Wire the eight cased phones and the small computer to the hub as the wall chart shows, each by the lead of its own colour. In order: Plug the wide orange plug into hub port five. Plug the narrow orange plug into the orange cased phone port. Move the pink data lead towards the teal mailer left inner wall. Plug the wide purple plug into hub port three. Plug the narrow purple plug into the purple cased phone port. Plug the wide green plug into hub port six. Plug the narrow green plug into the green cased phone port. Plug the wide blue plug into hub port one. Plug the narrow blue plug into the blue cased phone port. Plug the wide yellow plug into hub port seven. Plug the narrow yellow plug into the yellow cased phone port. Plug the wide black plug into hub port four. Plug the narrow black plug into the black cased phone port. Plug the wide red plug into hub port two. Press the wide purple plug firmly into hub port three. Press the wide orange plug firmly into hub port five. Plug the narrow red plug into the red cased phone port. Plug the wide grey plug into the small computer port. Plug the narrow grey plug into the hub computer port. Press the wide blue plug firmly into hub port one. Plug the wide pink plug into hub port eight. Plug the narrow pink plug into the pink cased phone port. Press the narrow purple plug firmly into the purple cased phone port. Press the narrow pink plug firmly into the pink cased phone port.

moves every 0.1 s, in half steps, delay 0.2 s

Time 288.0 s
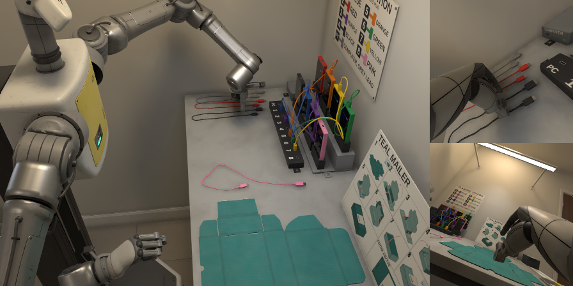C541 R455733414581544538547412502009t517533622i518568624m507547581r489544571e396688322 L516751597505600500509500400007t517466622i518432624m507453580r489457571e461642601

L512510499500498500500
L522520499500496500500
L520526500
L509524500
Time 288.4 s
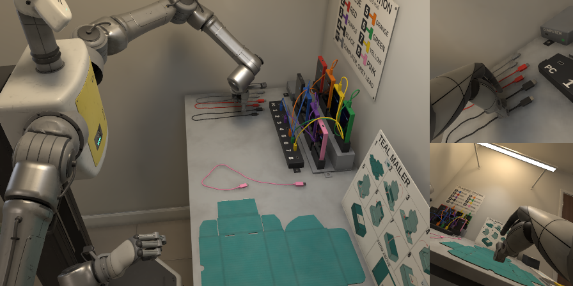C541 R455733413581544538547412502009t517533622i518568624m507547581r489544571e396688322 L519754597505600500510500401007t517466622i518432624m507453580r489457571e463645599

L500522500
L497518501
L498514499
hold
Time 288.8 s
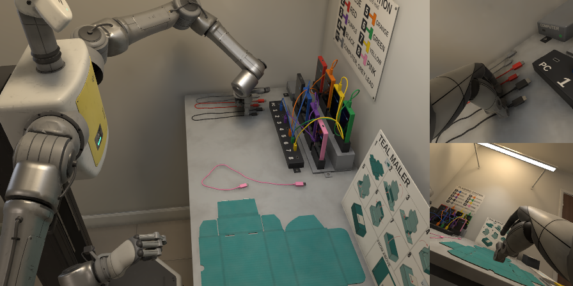C541 R455733413581544538547412502009t517533622i518568624m507547581r489544571e396688322 L520757597505600500511500401007t517466622i518433622m507453580r489457571e464648597

Lt501494499i501505499m500500499r500500499
Lt501488496i502511496m500500496r500500497
Lt501481493i503517492
Lt503473488i505523486m500500497r500500497
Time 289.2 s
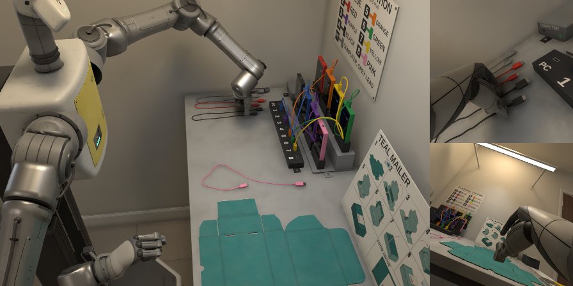C541 R455733413581544538547412502009t517533622i518568624m507547581r489544571e396688322 L520758596505600500511500401000t518461620i519438621m507453578r489457570e465648597

Lt503473488i505523485m500500497r500500497
Lt503473488m500500497r500500497
L496504503t503472487i506524484m500500497r500500497
L499496502t503471485i506525482m500500497r500499497
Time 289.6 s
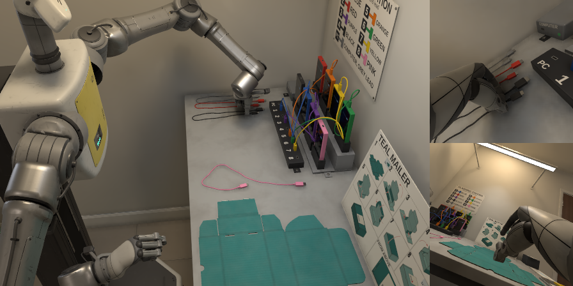C541 R455733413581544538547412502009t517533622i518568624m507547581r489544571e396688322 L521758596505600500511499401000t519456619i520443620m507453574r489457567e465649597

L502486501t503471484i506526481m500500497r500499497
L510484498t504469482i507527479m500500497r500499497
L514488493t504469481i507528478m500499497r500499498
L512496493t504468481r500499498
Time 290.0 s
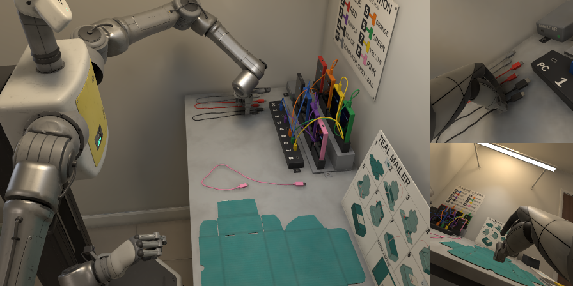C541 R455733414581544538547412502009t517533622i518568624m507547581r489544571e396688322 L522756596505600500511500401000t519455621i520444622m507453570r489456562e465647597

L511502494t504468481i507528477m500499499r500498499
Lt504468480m500499499
Lt504467480i507529476
Lt504469481i507528478r500499499
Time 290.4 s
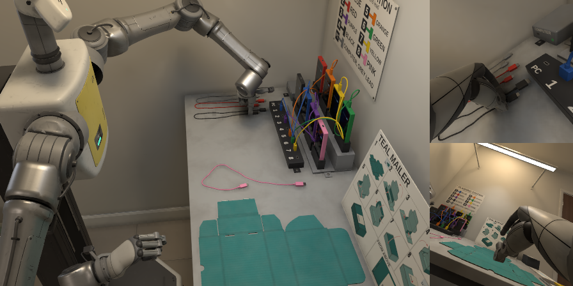C541 R455733413581544538547412502009t517533622i518568624m507547581r489544571e396688322 L524757595505600500511500401000t519455621i520443623m507452568r489454561e466648595

Lt503474485i505524482m500499499
Lt503476487i505523484
Lt502478488i504520486m500500501r500501500
Lt501490494i502509493m500501505r500502504
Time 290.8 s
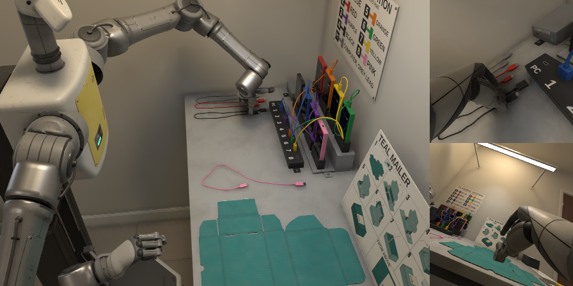C541 R455733413581544538547412502009t517533622i518568624m507547581r489544571e396688322 L524756595505600500511500401000t519455622i520443623m507451567r489453560e466648595

Lt499505499i499495499m500502511r500503509
Lt498512500i498488500m500501509r500501508
Lt498514501i497488501m500500507r500501506
L498498499m500501503r500501504
Lt499506501i500498501m500500502
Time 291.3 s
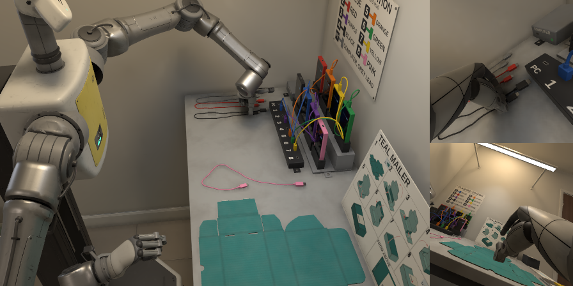C541 R455733413581544538547412502009t517533622i518568624m507547581r489544571e396688322 L524757595505600500511500401001t518461621i519436622m507453577r489455568e466648595

Lm500500502
hold
hold
Lt500500501
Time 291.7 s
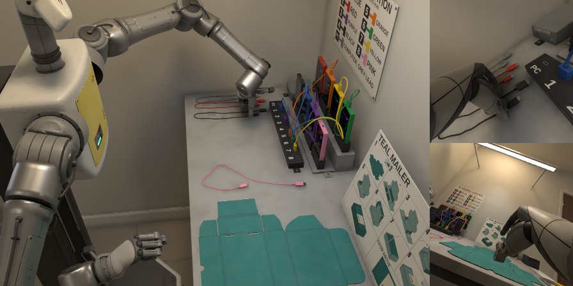C541 R455733413581544538547412502009t517533622i518568624m507547581r489544571e396688322 L524756595505600500511500401011t516469622i518431624m507453580r489457571e466648595

hold
L498492499
L498480499t500499500
L502474501501500494500
L508482502502500481500t500498499
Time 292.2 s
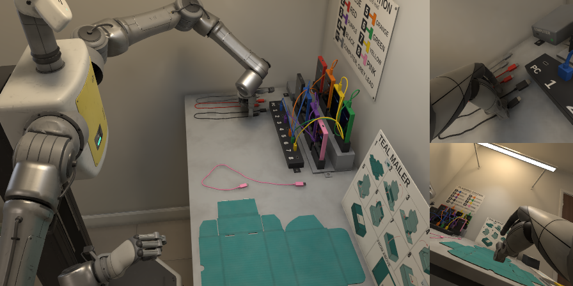C541 R455733413581544538547412502009t517533622i518568624m507547581r489544571e396688322 L524756595505600500511500401011t516469623i518431624m507453580r489457571e466647596

L513490501502500472500
L513494501504500469500
L514494502504500467500
L514496502504500469500
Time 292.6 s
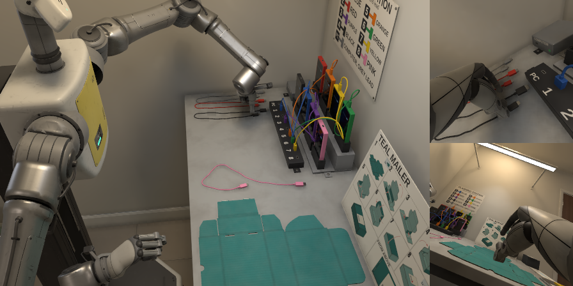C541 R455733413581544538547412502009t517533622i518568624m507547581r489544571e396688322 L527752595519598501511499401009t517467622i518431624m507453580r489457571e464645598

L514496502504500469500
L514494502504498467500
L513496501504498473500
L504498500502500486500
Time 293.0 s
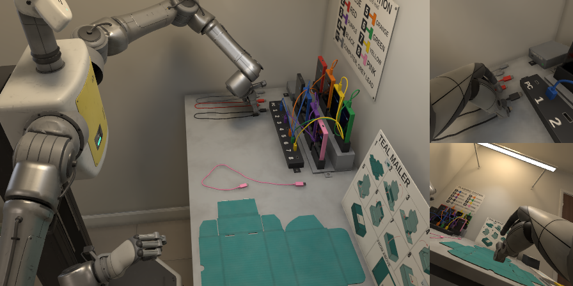C541 R455733413581544538547412502009t517533622i518568624m507547581r489544571e396688322 L531751596539592504511500401009t517467622i518431624m507453580r489457571e462645599

hold
hold
hold
L517512501500504500500
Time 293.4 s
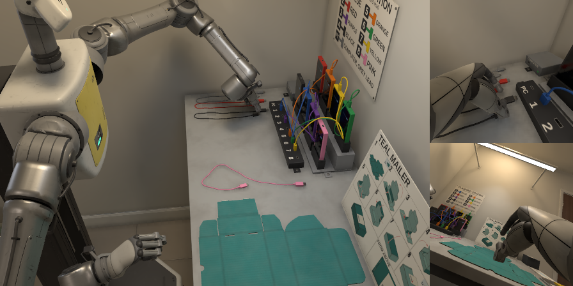C541 R455733413581544538547412502009t517533622i518568624m507547581r489544571e396688322 L533751596550586506511500401009t517467622i518431624m507453580r489457571e462647600

L534524503500506500500
L530528503
L513526501498502499500
L500522500
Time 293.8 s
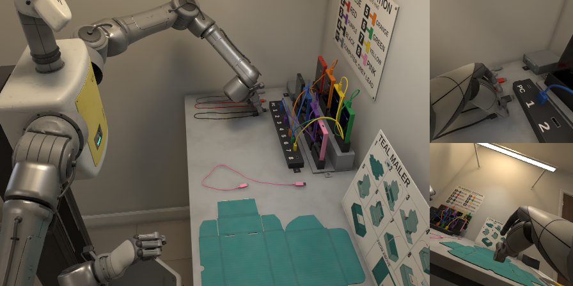C541 R455733413581544538547412502009t517533622i518568624m507547581r489544571e396688322 L537754596550587505509500400009t517467622i518431624m507453581r489457571e464649598

L496518498
L496516498
hold
Lt500496500i500505499m500500498r500500499
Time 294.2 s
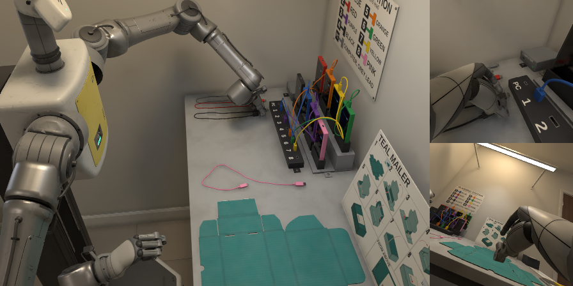C541 R455733413581544538547412502009t517533622i518568624m507547581r489544571e396688322 L539757596551586504508500400008t517466621i519432623m507453581r489457571e465653596

Lt500490498i501511496m500500496r500500497
Lt501483495i502516493
Lt503473489i505524485m500500497r500500497
Lt503469486i506527482m500500497r500500497
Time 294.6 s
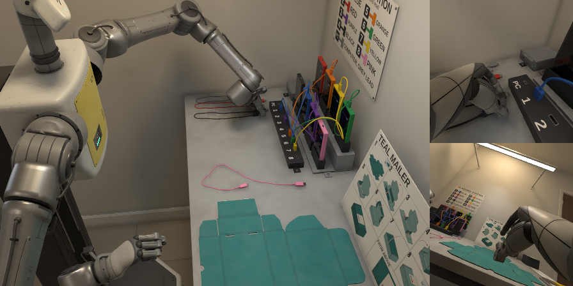C541 R455733413581544538547412502009t517533622i518568624m507547581r489544571e396688322 L539758596551586503508499400003t518464620i519436622m507453578r489457569e465653596

Lt503468485i506528481m500500497r500500497
L497510505t503468485m500500497r500500497
L497498505t503468485m500500497r500499497
L497480505502500501500t503469485i506529481m500500497r500499497
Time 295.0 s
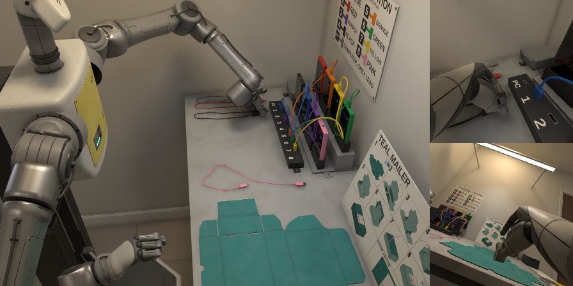C541 R455733413581544538547412502009t517533622i518568624m507547581r489544571e396688322 L539758596551586503508499400002t518463620i519436622m507453574r489457566e465653596

L498446504t503469484i506529480m500500497r500499497e493458510
L496420500t502474487i505526483m500500497r500499497e490442513
L496440500t501479490i504522487m500500497
L496476498t501479490m500499497r500499498
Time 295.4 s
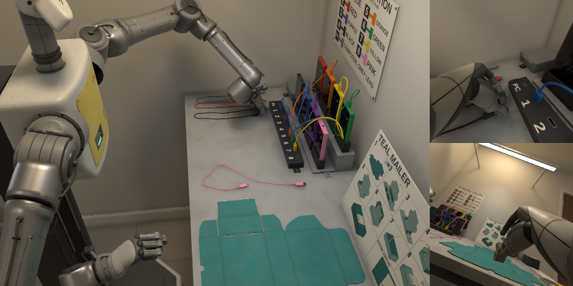C541 R456733414581544538547412502009t517533622i518568624m507547581r489544571e396688322 L539753597550587503508499400002t518462621i519435622m507453571r489456562e464649598

Lt502479491i504521488r500498499
Lt501485494i502516492m500499498
Lt501488495i502514493m500499499
Lt501487495m500499500
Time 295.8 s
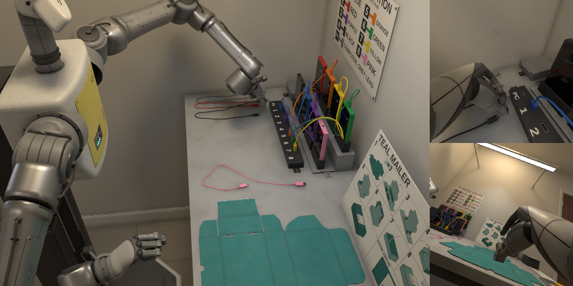C541 R455733413581544538547412502009t517533622i518568624m507547581r489544571e396688322 L539746596550587504508500400002t518462621i519435622m507452567r489454560e463643599

Lt500487495m500500501
Lt501487495
L496496498496496498500t501487495
L492494498490488498500t501487495
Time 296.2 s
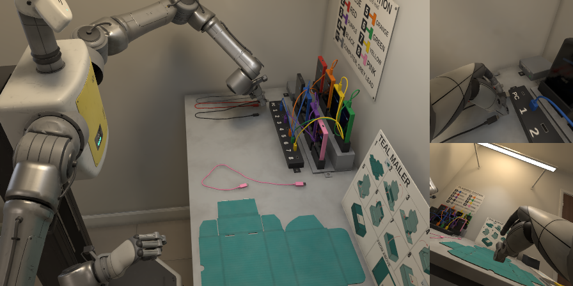C541 R455733413581544538547412502009t517533622i518568624m507547581r489544571e396688322 L539746596550586504508500400003t518462621i519436622m507451567r489453560e462643599

L489488495480478495500t501487495
L485482491470470493500t501487495
L481480484464464492500t501485494i502515492
L480480477460460492500t501485494
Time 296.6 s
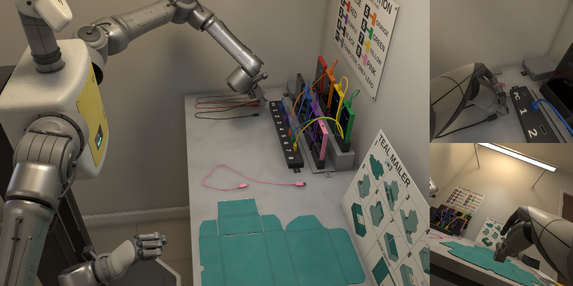C541 R455733413581544538547412502009t517533622i518568624m507547581r489544571e396688322 L538744595552585501519489402003t518462621i519436622m507451567r489453560e460642601

L484482473458458491500t501482492i503518490r500500501
L488482468457458493500t502478490i505521488
L490484464457458493500t502475488i503524485
L494484462457460493500t503472486i500526482
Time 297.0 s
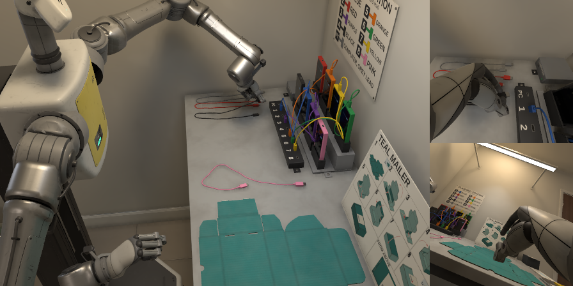C541 R455733414581544538547412502009t517533622i518568624m507547581r489544571e396688322 L534741591558581494541464416002t518462621i520436622m507451567r489453560e456642604

L496488461456460495500t504469483i506529479
L501488461454460494500t504469483
L503490460454460494500t504469483
L507492461456460495500t503469483
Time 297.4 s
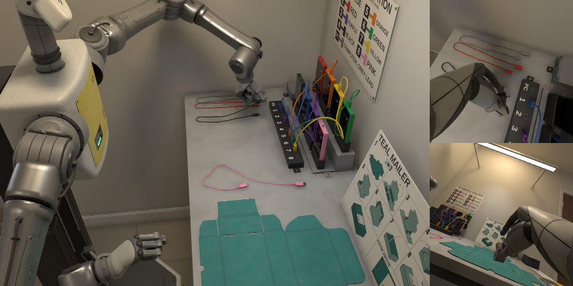C541 R455733413581544538547412502009t517533622i518568624m507547581r489544571e396688322 L534737582565575487562438452002t518462621i519436622m507451567r489453560e451644608

L510494460455462497500t504469483
L513494458453462496500t504469483
L516494457452462495500t504469483
L518496457453462496500t504469483
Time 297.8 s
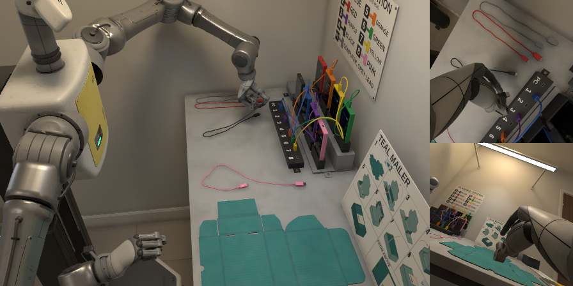C541 R455733413581544538547412502009t517533622i518568624m507547581r489544571e396688322 L536736573571568484568427493002t518462621i519436622m507451567r489453560e448648609

L520498461454462494500t504469483e490536502
L523500464454462494500t504469483e488536503
L523502469452462493500t504469483
L522502471452462493500t504469483
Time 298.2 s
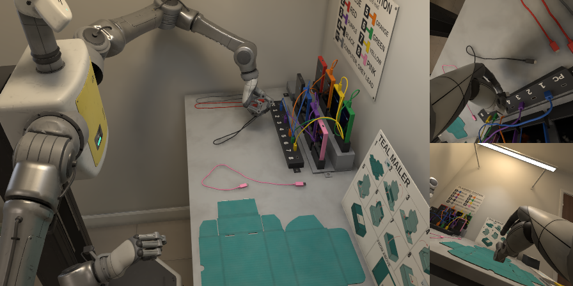C541 R455733413581544538547412502009t517533622i518568624m507547581r489544571e396688322 L541735565578561484562430536002t518462621i519436622m507451567r489453560e446655610

L524502476454462494500t504469483
L526506481454460494500t504469483
L526508486454458494500t504469483
L525512489457458493500t504469483
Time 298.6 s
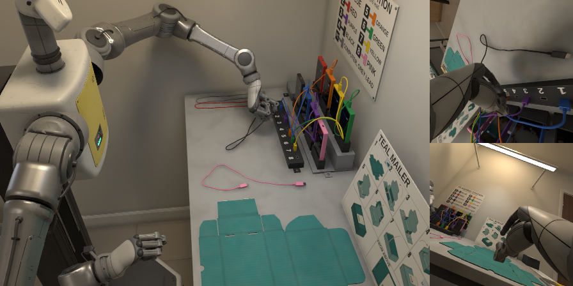C541 R455733414581544538547412502009t517533622i518568624m507547581r489544571e396688322 L547735559583554488544447572002t518462621i519436622m507451567r489453560e442666610

L524516491457458493500t504469483
L525520494458458496500t503469483
L524522496460460497500t503469483
L521520497464464496500t503469483
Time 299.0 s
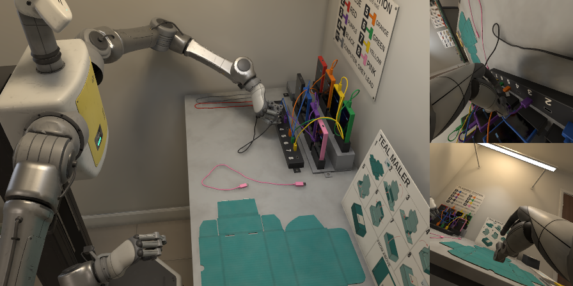C541 R455733414581544538547412502009t517533622i518568624m507547581r489544571e396688322 L553738558587549498517473595002t518462621i519436622m507451567r489453560e437681608

L514518498470468497500t503469483
L510514498478476499500t504467482i507531478
L505512498486484498500t504467482
L503514499t504468483i507530479
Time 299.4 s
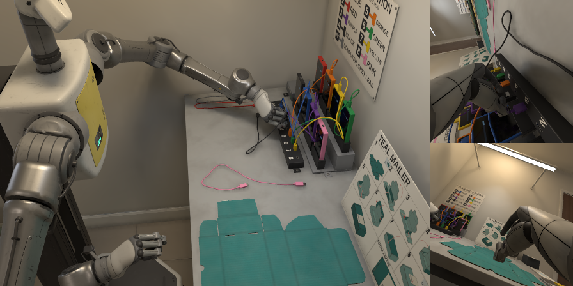C541 R455733414581544538547412502009t517533622i518568624m507547581r489544571e396688322 L557742558587549507493498600002t518462621i519436622m507451567r489453560e434694603

L500512500t503473487i505527484m500500499r500500499
L498504499t502478490i504522488m500499498r499499498
L497500501t501483493i503517491
Lt501484494i502516492m500499500r500500499
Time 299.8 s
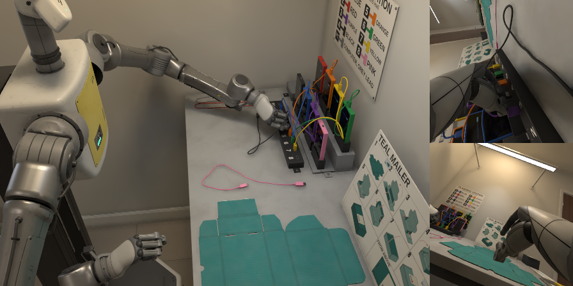C541 R455733413581544538547412502009t517533622i518568624m507547581r489544571e396688322 L558744558587549509488502599002t518462622i519436623m507451567r489453560e433697601

Lt501484494m500501501
Lt501484494r500501501
L500500500499500502500t501484494m500501501
L503504499497502507500t501484494
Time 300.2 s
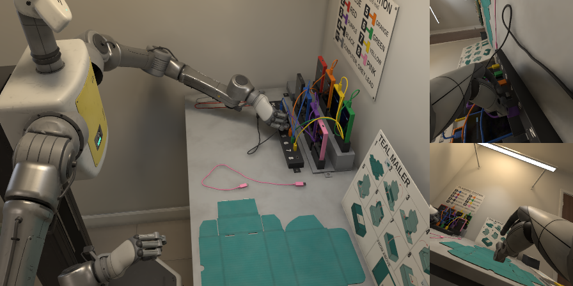C541 R455733413581544538547412502009t517533622i518568624m507547581r489544571e396688322 L558745558587549510488502599003t518462622i519436623m507451566r489453559e433698601

L504506497496502509500t501484494m500500501
L503508499497502505500t502482493i504517491
L502510501t502478491i504520489
L502506501t503475489i503524486
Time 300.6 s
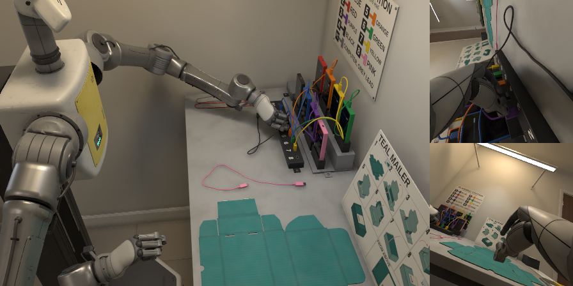C541 R455733413581544538547412502009t517533622i518568624m507547581r489544571e396688322 L558746558585553508489503599002t518462622i521436623m507451567r488453560e435696601

Lt503472486i497525483
Lt504470484i504530479
Lt504466481i506532475
Lt504466481
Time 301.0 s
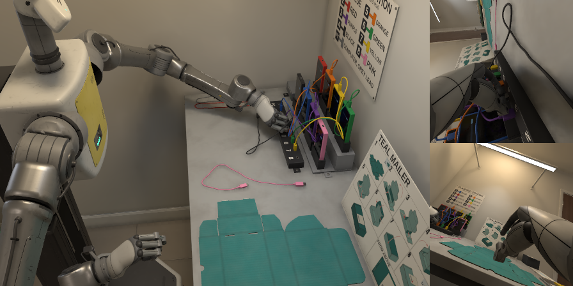C541 R455733413581544538547412502009t517533622i518568624m507547581r489544571e396688322 L558747558584553508489503599002t518461622i520436624m507451567r488453560e435696601

Lt504466481
Lt504467481i507533475
Lt504467481
L502502501t504467481
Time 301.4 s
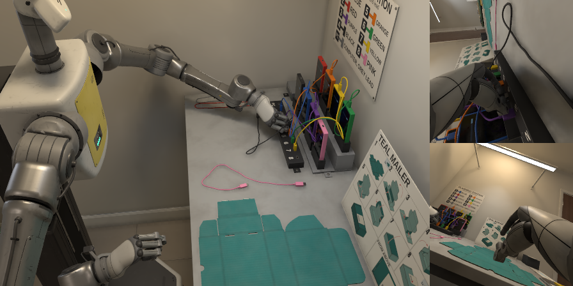C541 R455733413581544538547412502009t517533622i518568624m507547581r489544571e396688322 L558747558584553508489503599001t518461622i520436624m507451567r488453560e435696601

L502508501t504465480i507534474
L504512502t504465480
L504516502t505465480
L504522500t505466480
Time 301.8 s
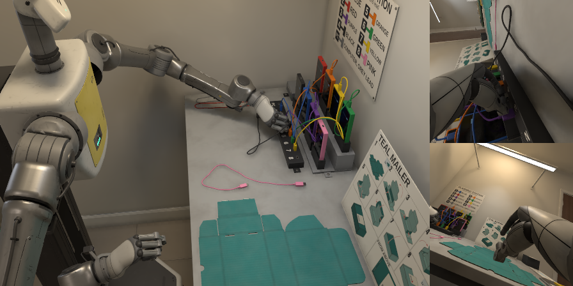C541 R455733413581544538547412502009t517533622i518568624m507547581r489544571e396688322 L558747558585553507489503599001t518461622i519435624m507451567r488453560e435697600

L504526500t505466480
L504528502t505465480
Lt505465480
Lt505465480
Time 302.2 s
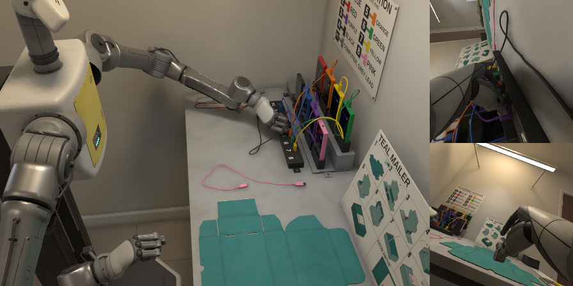C541 R455733413581544538547412502009t517533622i518568624m507547581r489544571e396688322 L558749558585553508489503599001t518461622i519436624m507451568r488453560e435699599

Lt505465480
Lt505465480
Lt505465480
Lt505465480
L504514500t505465479
L505516498t505465479
Lt505465479
L506518501t505465480
L505518503t505465480
L505520503t505465480
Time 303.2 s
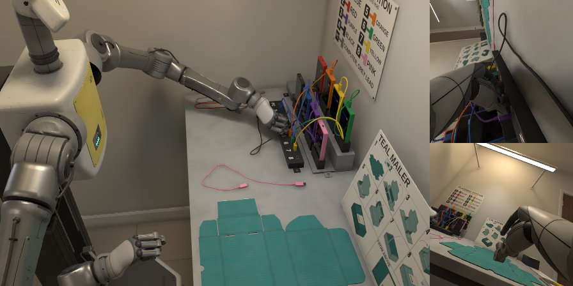C541 R455733413581544538547412502009t517533622i518568624m507547581r489544571e396688322 L558749558585552508489503599001t518461622i519436624m507451568r488453560e435699599

L504520502t505465480
L504522502t505465480
L504522500t505465480
Lt505465480
Lt505465480
Lt505465480
Lt505465480
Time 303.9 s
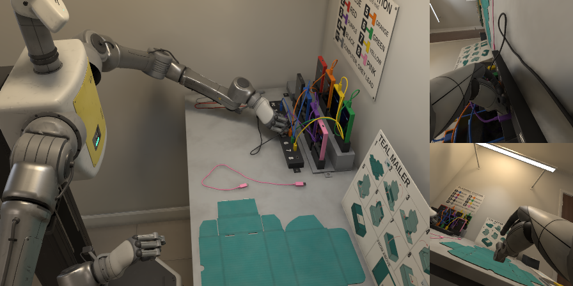C541 R454733413581544538547412502009t517533622i518568624m507547581r489544571e396688322 L558749558585552508489503599002t518461622i519436624m507451568r488453560e435699599

Lt505465480
L504524500t505465480
Lt505465480
L506526501t505465480
L505526503t505465480
L503528504t505465480
L504528502t505465480
Lt505465480
L503530499t505465480
Lt505465480
Lt505465480
Lt505465480
Lt505465480
Lt505465480
Lt505465480
L504524502t505465480
L504518502t505465480
L504512502t505465480
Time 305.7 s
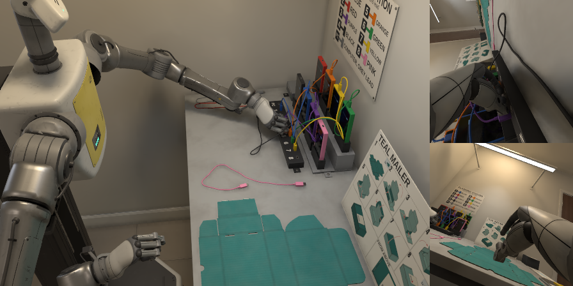C541 R454733413581544538547411502009t517533622i518568624m507547581r489544571e396688322 L558749558585552508489503599002t518461622i519436624m507451568r488453560e435699599

L504506500t505465480
L504500500t505465480
L504494500t505465480
L504488500t505465479
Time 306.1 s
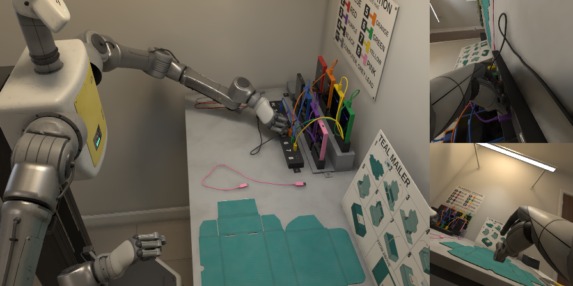C541 R455733413581544538547412502009t517533622i518568624m507547581r489544571e396688322 L558749558585553508489503599001t518461623i519436624m507451568r488453560e435698599

L504482500t505465479
L503478499t505465479
L502480501t505466479
L502486501t505466479
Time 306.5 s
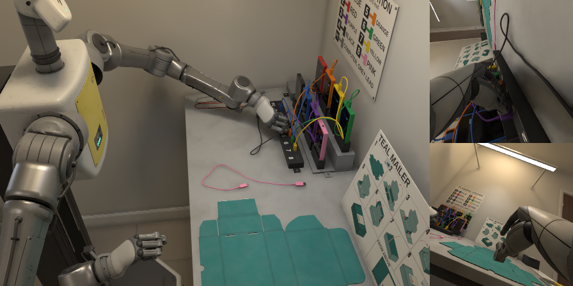C541 R455733413581544538547412502009t517533622i518568624m507547581r489544571e396688322 L558747558584553508489503599001t518460623i519435624m507451568r488453560e435696601

Lt505466479
Lt505466479
Lt505466479
Lt505466479
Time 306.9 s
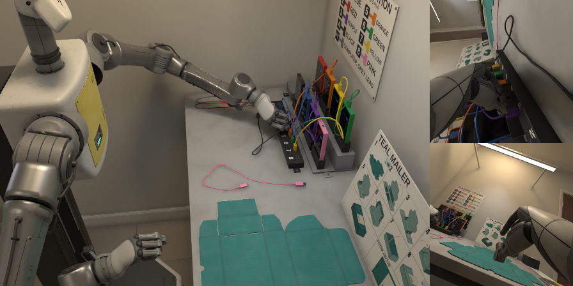C541 R455733413581544538547412502009t517533622i518568624m507547581r489544571e396688322 L558745558584553508489503599001t518460623i519435624m507451568r488453560e435695601

L492494498t505466479
L481486498t505466479
L464480496t504469482i507533477
L452476495500502500500t503474486i505529482m500499498r500499499
L453482498512516499500t502479489i504524486r500499498
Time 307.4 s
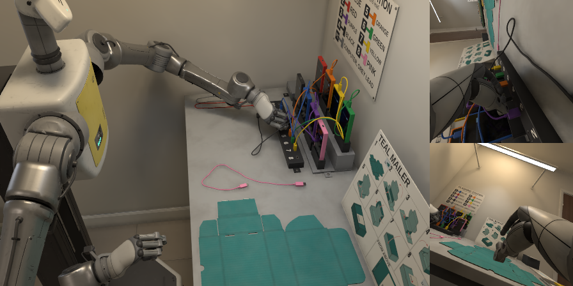C541 R455733413581544538547412502009t517533622i518568624m507547581r489544571e396688322 L555743558584553508489503599001t518460623i519435624m507451568r488453560e432693604

L466490502525534498500t502481491i504523487r500499499
L478496505534546498500t503477488i505526484m500500501
L479498508538550500500t503473486i505529481m500501501r500500501
L477496507539550501500t504470483i506532477
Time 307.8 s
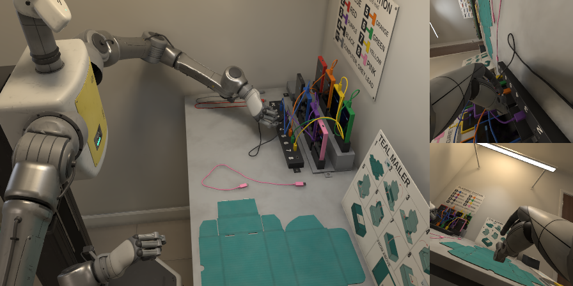C541 R455733414581544538547412502009t517533622i518568624m507547581r489544571e396688322 L547740557586552498509488599001t518460622i519435625m507450566r489453559e431684609

L476496509539550501500t504467481i508534474m500501501
L474496508539548503500t505466479i508536472m500500501
L475494511540548503500t505466480
L474494512540548503500t504467480
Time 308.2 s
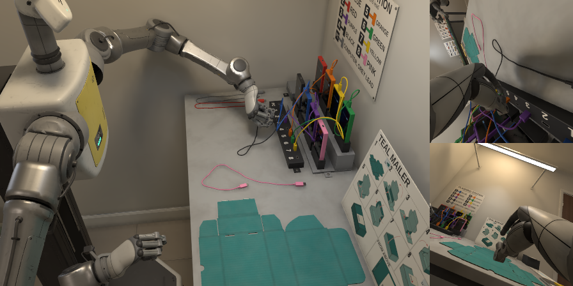C541 R455733414581544538547412502009t517533622i518568624m507547581r489544571e396688322 L542740558582554483542462583000t518459622i519434625m507451567r489453559e437673611

L474494512540548503500t504468481i509537471
L472494513543546502500t504469482i509539470
L472492513543546502500t503472484i510540468
L471492515543546502500t501483493i509534473
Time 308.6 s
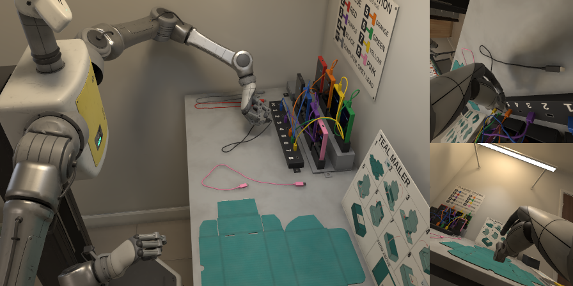C541 R455733414581544538547412502009t517533622i518568624m507547581r489544571e396688322 L536740560574561474565442550000t521445614i519437624m507451568r489453559e442663611

L471494515544546501500t500487497i508533475r500501501
L471496515544546501500t496518511i500501500m500501506r501503506
L482496511532532502500t497514511i501504500m499502513r501504512
Lt497512510i501507499
